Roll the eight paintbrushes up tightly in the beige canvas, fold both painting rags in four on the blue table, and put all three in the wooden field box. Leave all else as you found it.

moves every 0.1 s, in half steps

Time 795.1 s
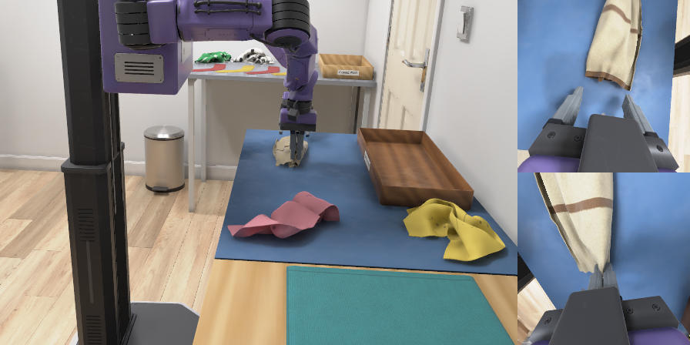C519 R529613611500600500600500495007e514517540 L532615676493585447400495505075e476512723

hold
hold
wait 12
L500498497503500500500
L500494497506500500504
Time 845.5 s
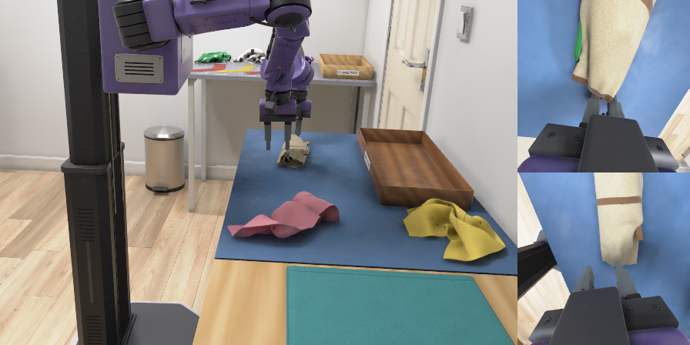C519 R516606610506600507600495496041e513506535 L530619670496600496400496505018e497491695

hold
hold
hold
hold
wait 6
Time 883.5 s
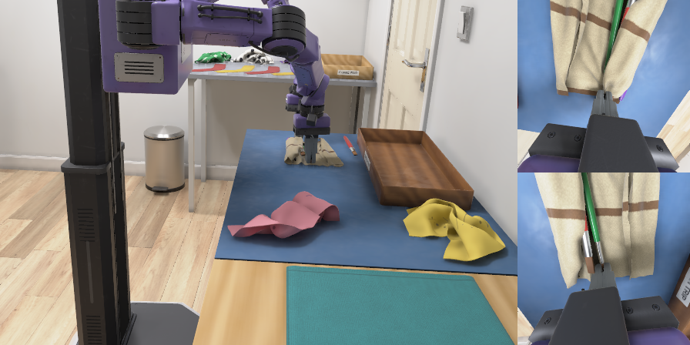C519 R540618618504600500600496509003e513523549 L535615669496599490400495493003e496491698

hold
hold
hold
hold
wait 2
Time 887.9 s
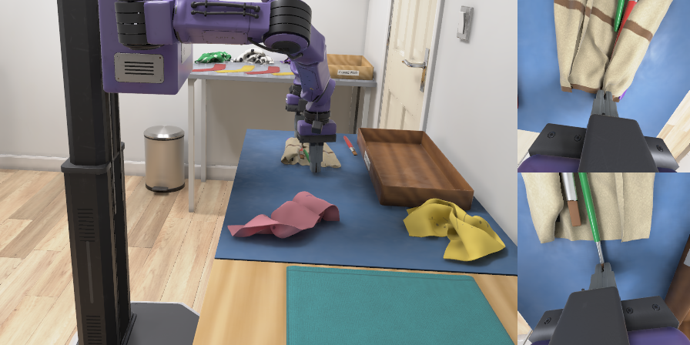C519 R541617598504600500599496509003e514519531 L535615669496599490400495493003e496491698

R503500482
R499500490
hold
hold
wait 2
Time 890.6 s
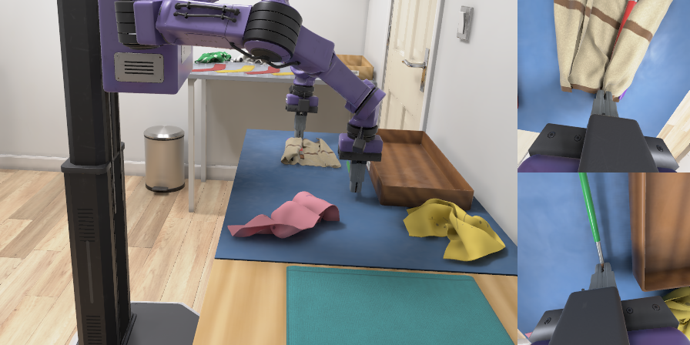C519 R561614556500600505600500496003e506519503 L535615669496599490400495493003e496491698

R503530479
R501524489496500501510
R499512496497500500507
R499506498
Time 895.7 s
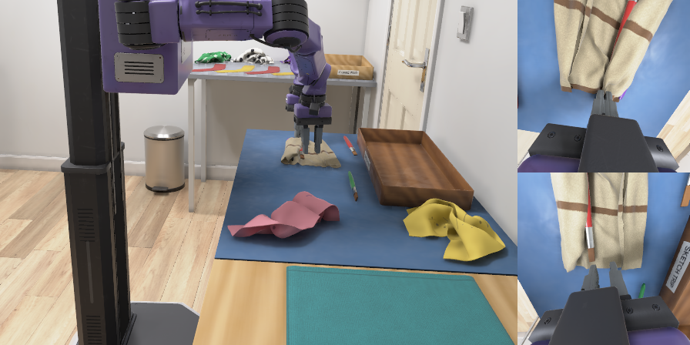C519 R539610616504600500599497513023e513518544 L535615669496599490400495493003e496491698

hold
hold
hold
hold
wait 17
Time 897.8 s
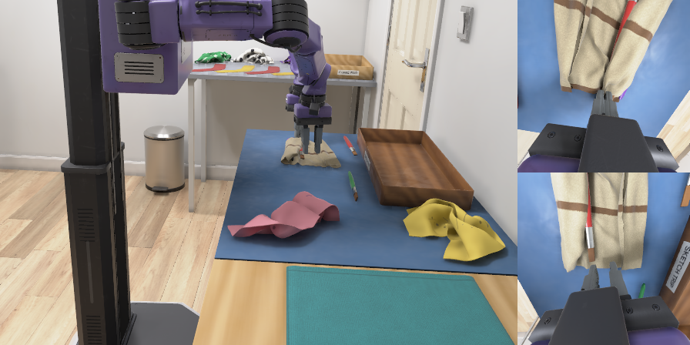C519 R539610616504600500599497513023e513518544 L535615669496599490400495493003e496491698

hold
R494504505500502500500
R486510512500506500500
R480516520500508500500
R477518523500508500500
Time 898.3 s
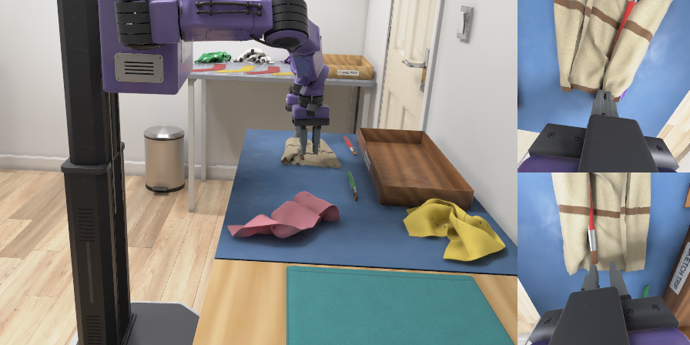C519 R538611617504600500599497511023e513518546 L535615669496599490400495493003e496491698

R477518523500508500500
R479516518500508500500
R485510513
hold
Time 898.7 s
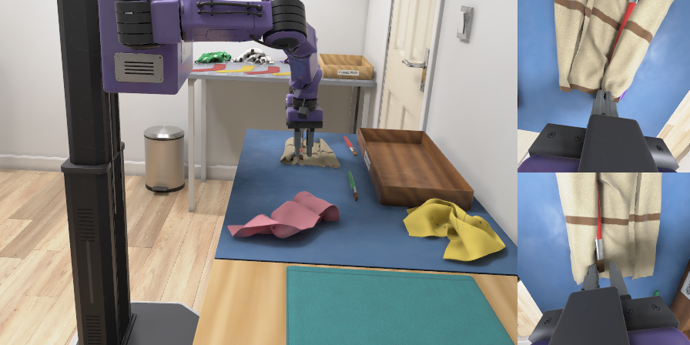C519 R534614620503600500600497507023e513519550 L535615669496599490400495493003e496491698

hold
hold
hold
hold
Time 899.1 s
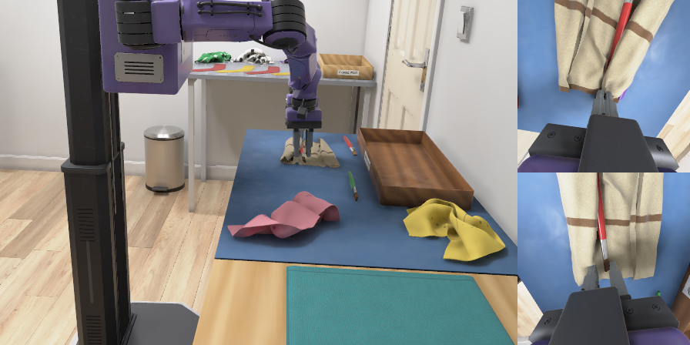C519 R534614621503600500600497506023e513519550 L535615669496599490400495493003e496491698

R503508500502502499500
R506514500502506499500
R507520502500508500500
R507518502500508500500
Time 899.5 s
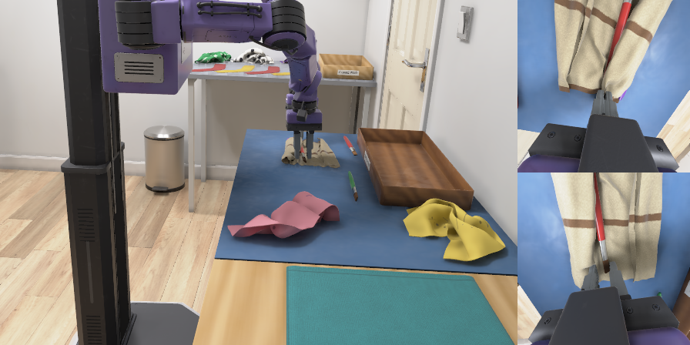C519 R535616621504600500600496503023e513520550 L535615669496599490400495493003e496491698

R504514502500506500500
hold
hold
R501506502500500500495
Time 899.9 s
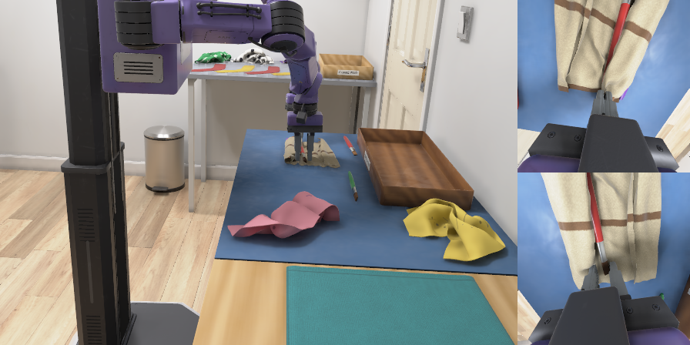C519 R535617621504600500600496501023e512521551 L535615669496599490400495493003e496491698

hold
R501506502500500500494
hold
hold
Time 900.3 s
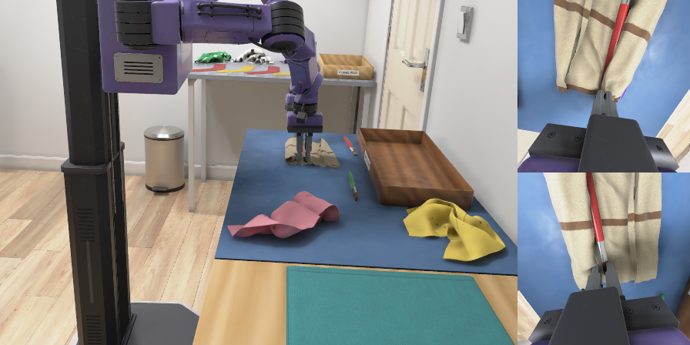C519 R535617621504600500600496501012e512521551 L535615669496599490400495493003e496491698

R501506502500500500496
hold
R501504502500500500497
L500502500
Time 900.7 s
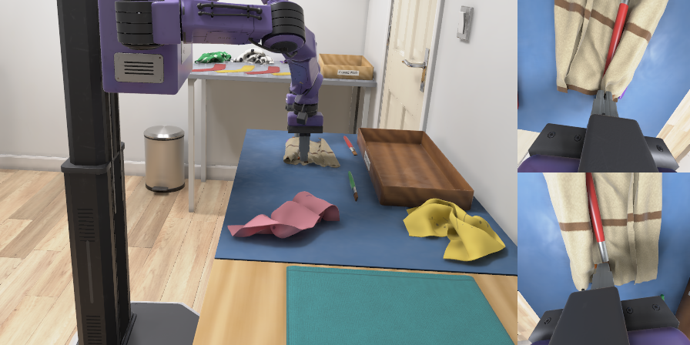C519 R535618621503600500600497501000e512521551 L535615669496599490400495493003e496491698

hold
hold
hold
hold
R500496500
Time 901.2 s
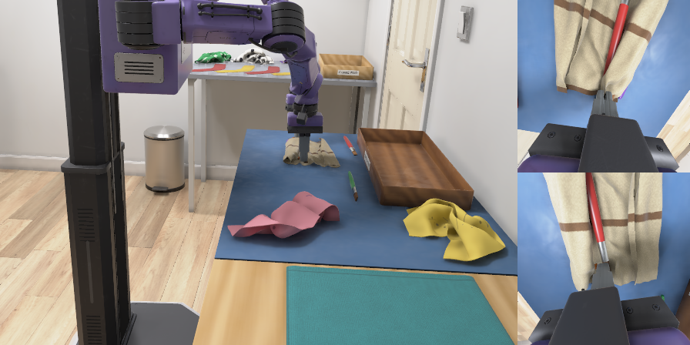C519 R535618621503600500600497501000e512521551 L535615669496599490400495493003e496491698

R500492500500500500507
R501488502e502500499
R501484504500500500513
R502484509
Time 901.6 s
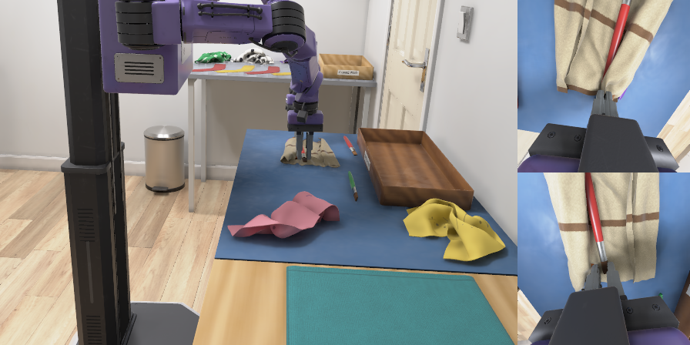C519 R535616622503600500600497501016e512521551 L535615669496599490400495493003e496491698

R505484512500500500510
R503490513
R503492513
hold
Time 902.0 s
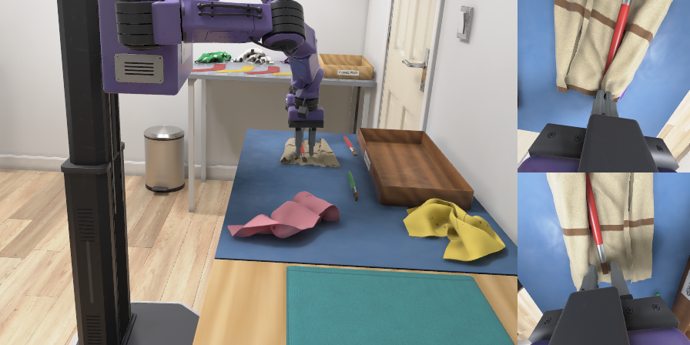C519 R536614624503600500600497501026e512520552 L535615669496599490400495493003e495491698

R501498504
hold
hold
hold
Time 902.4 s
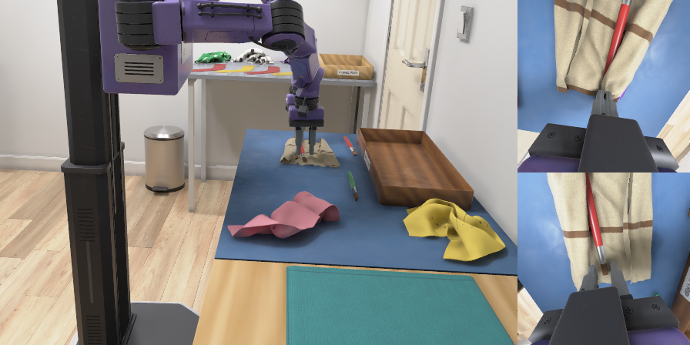C519 R536614624503600500600497501026e512520553 L535615669496599490400495493003e495491698

R500506503500500500496
R501512504
R501518507500500500495
R501520507500500503496
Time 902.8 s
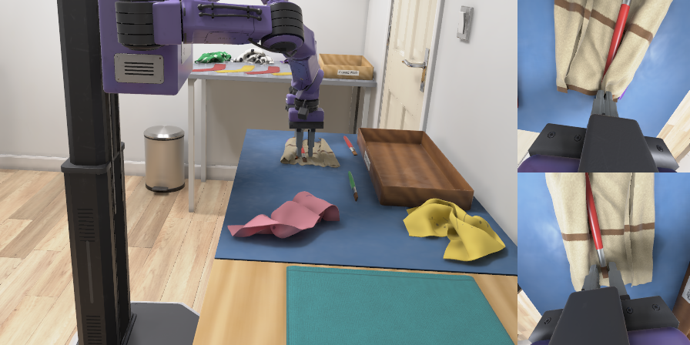C519 R536616625503600500600497501018e512521554 L535615669496599490400495493003e495491698

R502518506
R501516504
R500512503
hold
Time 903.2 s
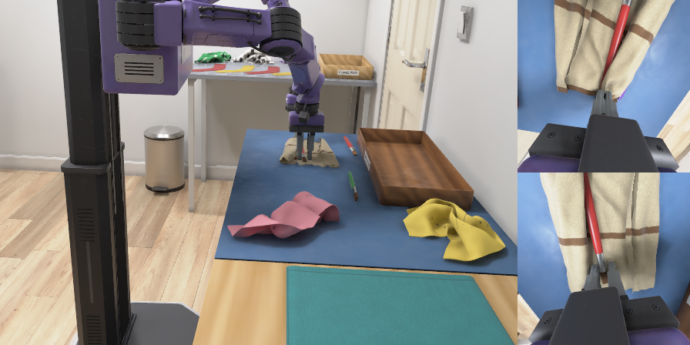C519 R536618626502600500600498501018e511524555 L535615669496599490400495493003e496491698

hold
R500500500500500500495
hold
R500500500500500500497
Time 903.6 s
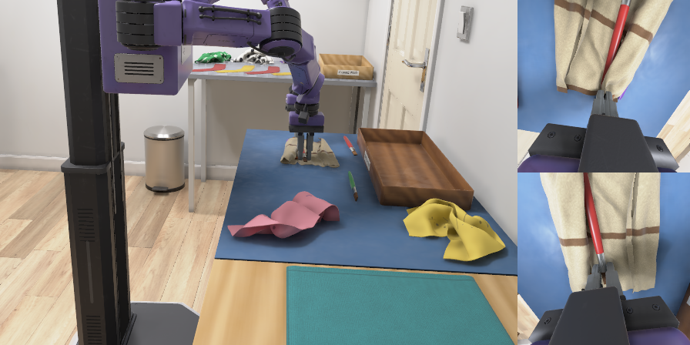C519 R536618626502600500600498501013e511524556 L535615669496599490400495493003e495491698

hold
R500500500500500500496
hold
hold
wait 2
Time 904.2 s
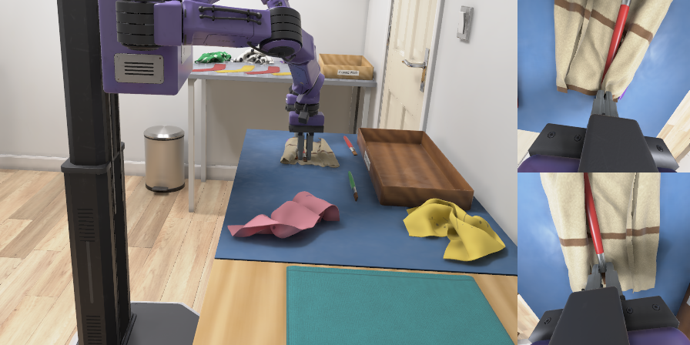C519 R536618626502600500600498501012e511524556 L535615669496599490400495493003e495491698

hold
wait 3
R502500496
R501500492
R500498482
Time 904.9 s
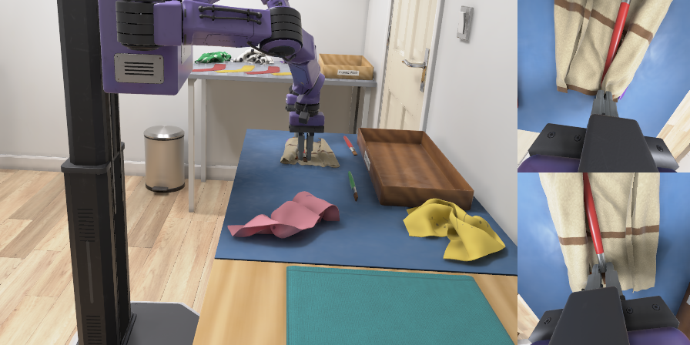C519 R536618625502600500600498501012e511524555 L535615669496599490400495493003e495491698

R498498473e506492473
R498498467e507494465
R498498464
R498498464
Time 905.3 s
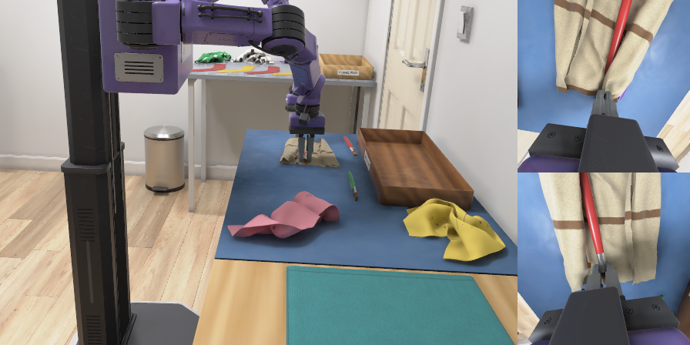C519 R536618621502600500600498501012e512523550 L535615669496599490400495493003e496491698

R500498463
R500498463
R500498463
R500496463
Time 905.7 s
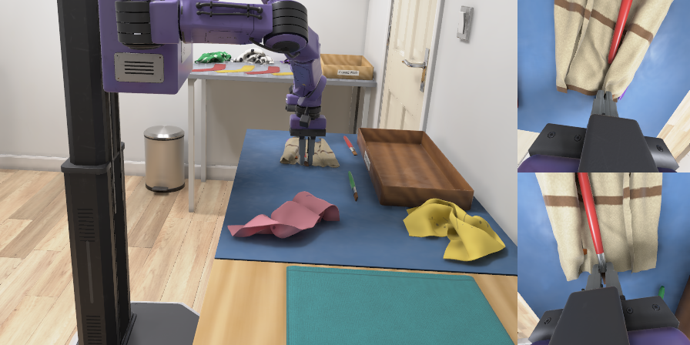C519 R536618614502600500600498501012e513520545 L535615669496599490400495493003e496491698

R498496464
R500496466
R501498467e501496467
R500500473
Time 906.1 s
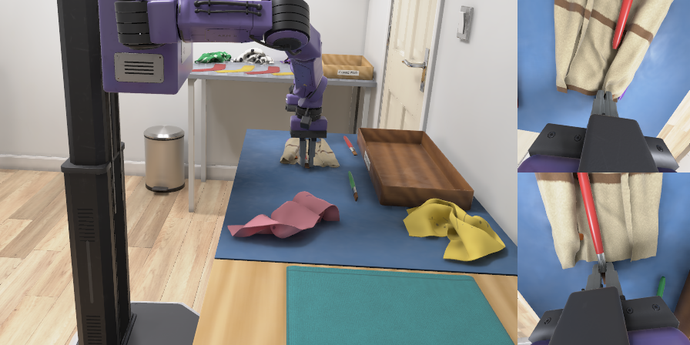C519 R536617608502600500600498501012e514518540 L535615669496599490400495493003e496491698

R500500482
R499500490
hold
hold
hold
